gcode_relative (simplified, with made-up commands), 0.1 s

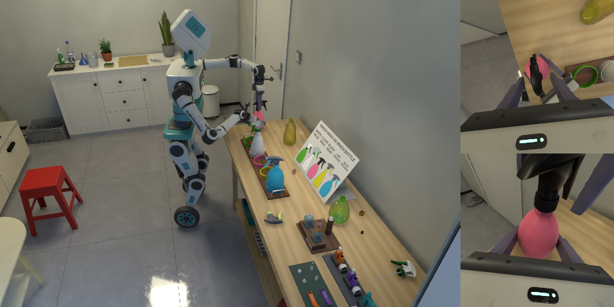R 536 25 56, 53 64 -56, 77 -63 0, 87. L 527 13 187, 0 1 -100, 19 -98 0, 70. Base. Camera 466 -2089 1239, -6 82 -57, 100 6 -2

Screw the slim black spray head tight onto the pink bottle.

T1 G91 G1 X0.0 Y0.0 Z0.0 A0.0 B0.0 C0.0 S81.2
T2 G91 G1 X-0.3 Y0.1 Z-5.5
